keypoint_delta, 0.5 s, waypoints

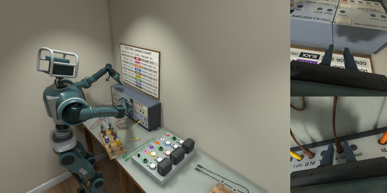R -155 917 1433, 30 92 25, -64 0 77, 28. L -258 651 1617, 43 87 25, -52 1 85, 29. Base. Camera 1779, -1 44 90, 100 2 0

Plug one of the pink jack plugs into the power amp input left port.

R453359453496503496496503496 L501501498 B500500500
